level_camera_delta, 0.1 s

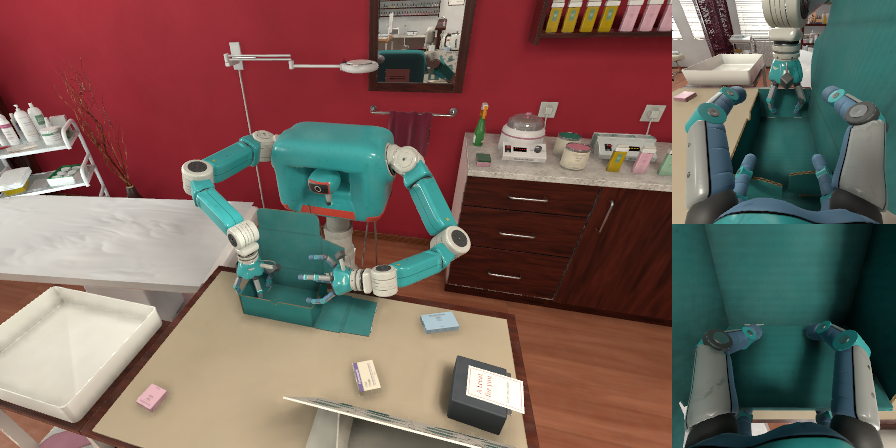R -286 775 801, 0 100 1, -87 0 -49, 65, tips 0 -40 123, 40 0 123, 0 39 123, -38 0 124. L -98 684 743, -95 18 26, 7 -70 71, 106, tips 0 60 123, 59 0 124, 0 -59 123, -60 0 123. Base. Camera 817, -2 56 83, 100 4 0

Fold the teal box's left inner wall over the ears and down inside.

R497501500500500500495t500501500i499500500m500496500r506500500 L501512500502500499513i500500500m500486496r490500498 B500500500
